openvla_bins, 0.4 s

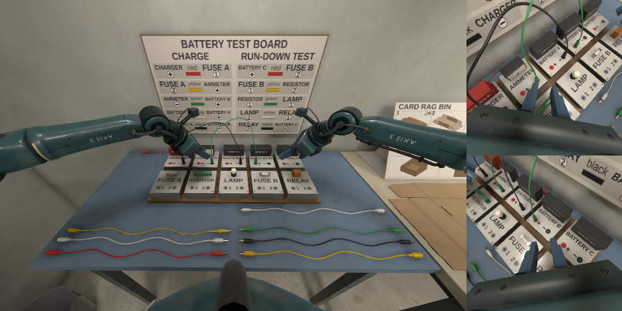R 184 -7 556, -46 38 80, 58 -55 60, 25. L -104 -9 557, 44 36 82, 58 59 -57, 24. Base. Head 0 38. Camera 471, 0 -79 -62

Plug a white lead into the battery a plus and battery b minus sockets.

187 140 104 110 143 80 57 149 140 104 118 120 183 57 128 128 128 128 128
